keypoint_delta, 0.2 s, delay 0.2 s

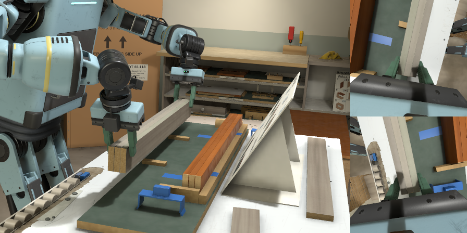R -109 368 1124, 8 95 31, 96 1 -26, 44. L 46 381 1699, -10 93 -35, -96 0 26, 44. Base. Camera 494, 1 25 97, 100 -5 0

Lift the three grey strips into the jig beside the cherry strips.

R576485513541501488464500509 L584497512538499486460498507
